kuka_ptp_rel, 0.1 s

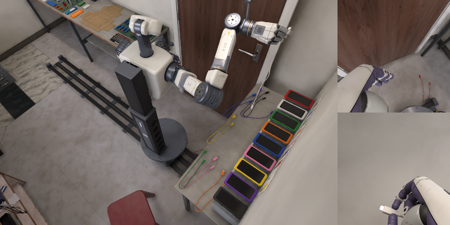R joints 47 133 -7 112 45 -96 118, 250 -639 1512, 57 -75 -34, -59 -66 47, 2, tips 17 34 106, 18 57 109, 6 44 65, -10 43 58, -21 41 52. L joints 14 27 -26 126 51 -96 53, 365 63 865, -50 -44 -74, -86 21 46, 96, tips 15 12 123, 21 -106 124, 4 -106 125, -13 -107 122, -28 -104 102. Torso joints 690. Base. Camera -589 -728 2104, 39 39 -84, 59 -80 -10

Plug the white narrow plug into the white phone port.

R: PTP_REL {A1 -1.44, A2 0.57, A3 -0.76, A4 0.42, A5 -2.69, A6 -0.75, A7 1.31}
R: GRIP(0.0)
L: PTP_REL {A1 0.05, A2 -0.06, A3 -0.08, A4 0.00, A5 -0.07, A6 -0.05, A7 0.06}
